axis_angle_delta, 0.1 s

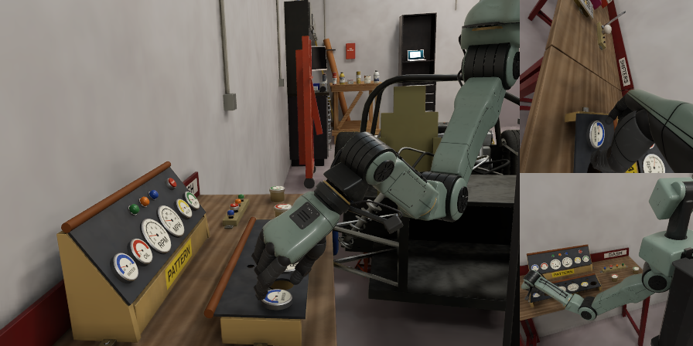R 637 483 88, 31 -35 -88, 75 66 0, 38, tips 20 17 149, 20 95 150, 8 53 89, -13 48 79. Base. Camera 629 1192 450, 5 -97 -23, -100 -3 -5

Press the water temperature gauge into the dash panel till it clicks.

position: -1.5 -1.3 0.2; rotation: -0.74 0.55 -0.39 0.2; gripper: 3.9; thumb: 0.0 0.0 0.0; index: 0.0 0.0 0.0; middle: 0.0 0.0 0.1; ring: 0.0 0.0 0.0
base: 0.0 0.0 0.0
